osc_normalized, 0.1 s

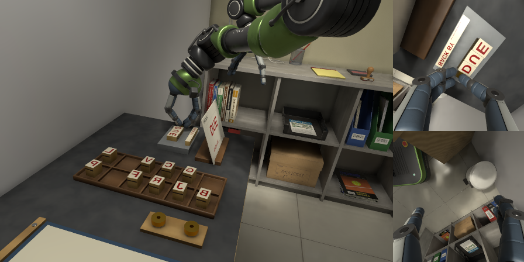R 610 -223 126, 0 0 -100, 100 0 0, 126, tips 0 -75 146, 12 74 147, -12 74 147. L 566 128 44, 2 2 -100, 50 86 2, 4, tips 0 9 144, 12 -12 146, -12 -13 147. Base. Camera 39 607 363, 63 -64 -44, -69 -72 8

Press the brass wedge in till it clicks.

[0.000, 0.000, 0.000, 0.000, 0.000, 0.000, -1.00, 0.000, 0.000, 0.000, 0.000, 0.000, 0.000, 0.000, 0.000, 0.000, -0.006, -0.004, -0.007, 0.000, 0.000, 0.000, 0.56, 0.000, 0.007, 0.000, 0.000, 0.000, 0.000, 0.000, 0.000, 0.000, 0.000, 0.000, 0.000]
